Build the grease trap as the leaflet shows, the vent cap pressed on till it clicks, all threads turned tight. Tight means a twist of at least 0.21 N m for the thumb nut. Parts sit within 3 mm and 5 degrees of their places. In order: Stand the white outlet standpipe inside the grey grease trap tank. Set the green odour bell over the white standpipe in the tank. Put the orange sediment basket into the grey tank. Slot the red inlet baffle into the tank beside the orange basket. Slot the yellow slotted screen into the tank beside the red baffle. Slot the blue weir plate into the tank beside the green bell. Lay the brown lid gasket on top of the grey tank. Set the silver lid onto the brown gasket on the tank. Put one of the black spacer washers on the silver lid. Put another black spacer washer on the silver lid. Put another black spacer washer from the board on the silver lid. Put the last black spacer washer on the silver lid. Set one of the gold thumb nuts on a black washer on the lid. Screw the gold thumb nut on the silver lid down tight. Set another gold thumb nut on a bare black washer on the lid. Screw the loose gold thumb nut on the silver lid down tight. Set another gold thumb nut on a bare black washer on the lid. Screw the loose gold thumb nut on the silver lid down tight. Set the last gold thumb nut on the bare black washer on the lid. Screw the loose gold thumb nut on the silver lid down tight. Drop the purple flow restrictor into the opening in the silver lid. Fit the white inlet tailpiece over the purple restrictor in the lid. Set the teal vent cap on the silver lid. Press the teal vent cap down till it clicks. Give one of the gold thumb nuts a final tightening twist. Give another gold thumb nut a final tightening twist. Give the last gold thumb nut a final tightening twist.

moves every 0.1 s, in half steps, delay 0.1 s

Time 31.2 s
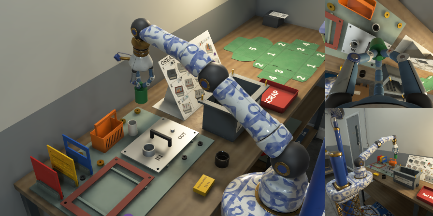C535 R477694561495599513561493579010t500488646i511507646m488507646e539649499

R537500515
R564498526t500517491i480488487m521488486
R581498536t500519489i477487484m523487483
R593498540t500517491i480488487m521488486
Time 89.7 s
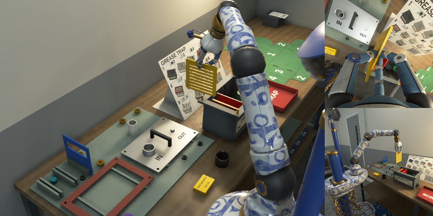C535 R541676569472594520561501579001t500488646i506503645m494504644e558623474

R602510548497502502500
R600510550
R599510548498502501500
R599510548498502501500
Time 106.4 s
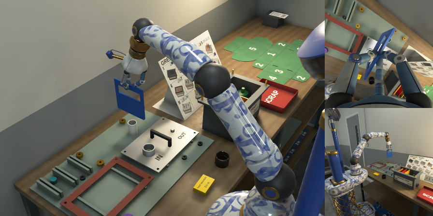C535 R471678537475595518559500581001t500490646i505505646m494505644e533627459

R595486546499502498500
R590494542
R570498534
R552500525502500499500
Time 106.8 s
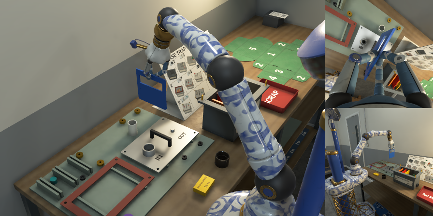C535 R491674547475595518560501580001t500490646i505505646m494505644e541623462

R526500513
hold
hold
hold
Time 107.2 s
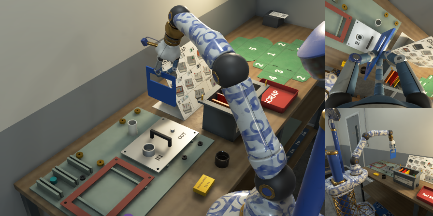C535 R498674550475595518560500580001t500490646i505505646m494505644e544622463

B500499500
B500492500
B500481500
B500472500
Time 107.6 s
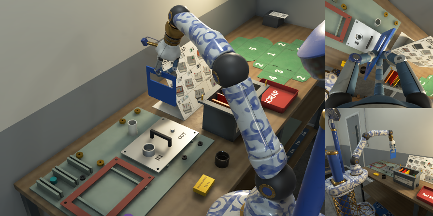C535 R499674551476595519560500580001t500490646i505505646m494505644e545622464

R504500502 B500470500
B500478500
hold
hold
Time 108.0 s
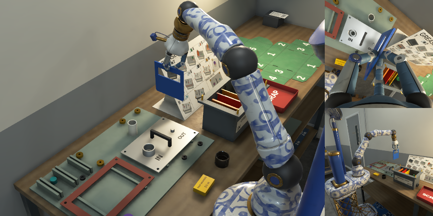C535 R506675561475595518560500580001t500490646i505505646m494505644e552622473

hold
hold
hold
hold
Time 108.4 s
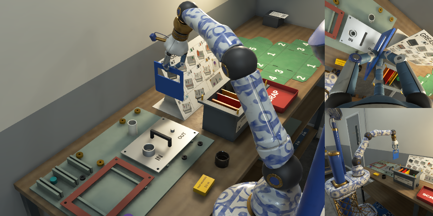C535 R505675560475595518560500580001t500490646i505505646m494505644e552622473

R523500508
R549500522
R574498533
R586500540
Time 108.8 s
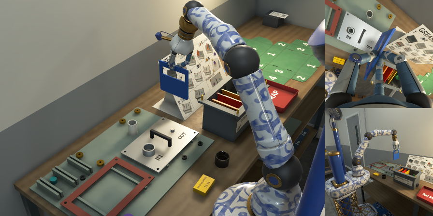C535 R512675563475595518560500580001t500490646i505505646m494505644e553622474

R593502543
R599502544
R599504544498502501500
R597506545
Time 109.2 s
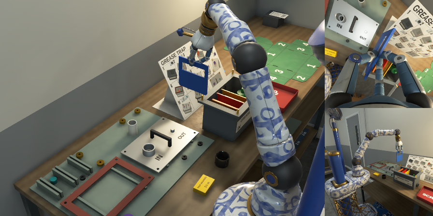C535 R533675572475595518560500580001t500490646i505505646m494505644e560622479

R596508543
R596508543500498500500
R597508545498498501500
R595508546
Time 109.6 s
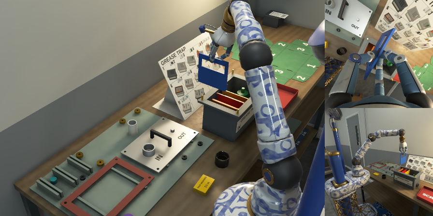C535 R554677581474595517560502580001t500490646i505505646m494505644e566626488

R596508543498500501500
R596508543
R594508544498500501500
R587512542
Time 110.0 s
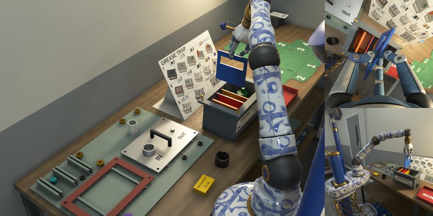C535 R575679591473595515559504580001t500490646i505505646m494505644e577634501

R561526528
R527536515
R506524505
R501508502500500500500
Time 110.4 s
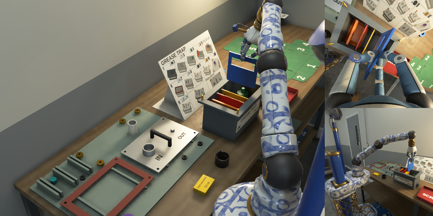C535 R585684596473595515559505580001t500490646i505505646m494505644e586644510

hold
hold
hold
hold
R500502500
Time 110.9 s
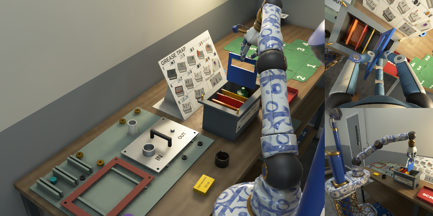C535 R585685596473595515559505580001t500490646i505505646m494505644e586644510

R500506500
R500508500
R500510500
R498510501
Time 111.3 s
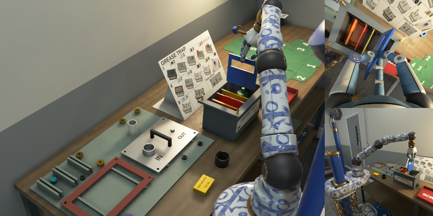C535 R586686597473595515559505580001t500490646i505505646m494505644e586644510

R498510501498498501500
R500510503
R501510502
R500510500
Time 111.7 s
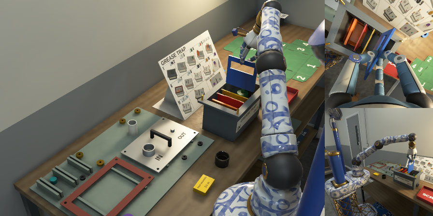C535 R585689597472595514558505581001t500490646i505505646m494505644e586645510

R499508498
R500510500
R500510500
R500510500
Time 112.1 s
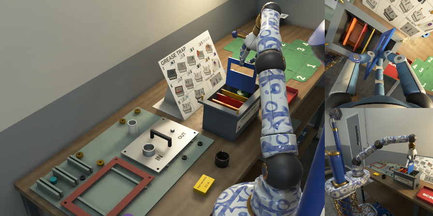C535 R585691597472595514559505581001t500490646i505505646m494505644e585644510

R500510500
R500510500
R500508500
R502506499
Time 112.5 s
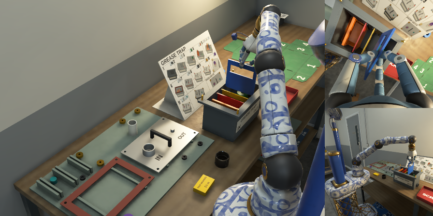C535 R585693597472595514558505581001t500490646i505505646m494505644e585644510

hold
R500500500
hold
hold
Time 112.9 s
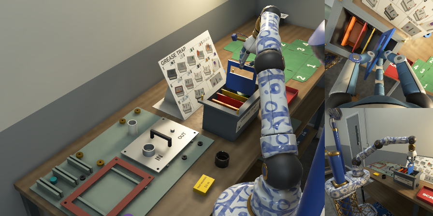C535 R585694597472595514558505581001t500490646i505505646m494505644e584644509

hold
R499520498
R499540498
R500550500
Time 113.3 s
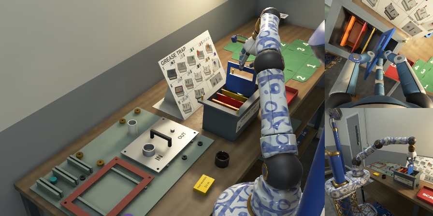C535 R585697597472595514558506581001t500490646i505505646m494505644e584644509

R500554500e484504501
R500554500
R500556500
R502556499
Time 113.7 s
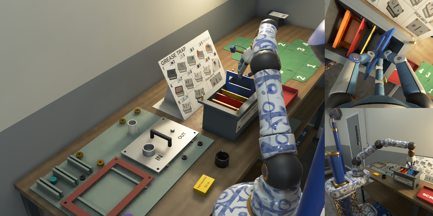C535 R585709597472595514558506581001t500490646i505505646m494505644e581644510

R500554500
R499552498500502500500
R499552498
R500538500
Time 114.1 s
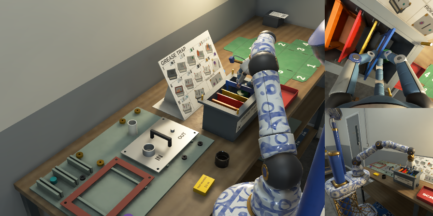C535 R585721597472595514559506581001t500490646i505505646m494505644e580646511

R500522500
R500510500502500499500
hold
hold
